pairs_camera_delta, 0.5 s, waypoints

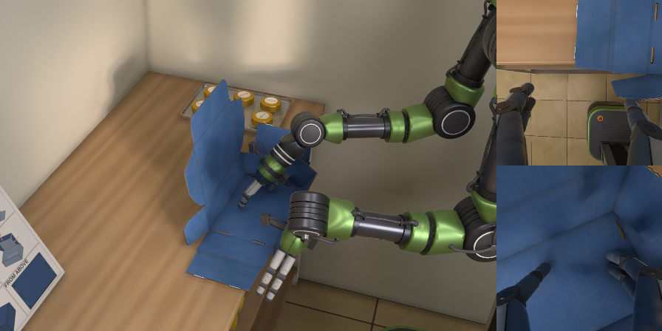R 20 72 1732, -34 56 75, 64 -45 63, 83, tips 0 -51 146, 12 48 147, -12 50 146. L 63 226 1443, -33 75 57, 37 -45 81, 126, tips 0 77 144, 12 -73 146, -12 -73 147. Base. Camera 1094, 4 -81 -59

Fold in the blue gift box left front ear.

R: position x=+5 y=+0 z=+0 rotation rx=+0.2 ry=-0.1 rz=-0.2 grip=-3 thumb thumb_x=+0 thumb_y=+3 thumb_z=+0 index index_x=+0 index_y=+0 index_z=+0 middle middle_x=+0 middle_y=-1 middle_z=+1 | L: position x=+3 y=+0 z=+0 rotation rx=-2.3 ry=-2.1 rz=+0.1 thumb thumb_x=+0 thumb_y=-3 thumb_z=+1 index index_x=+0 index_y=+0 index_z=+0 middle middle_x=+0 middle_y=+0 middle_z=+0 | base forward=-1 left=+0 turn_left=+0.1
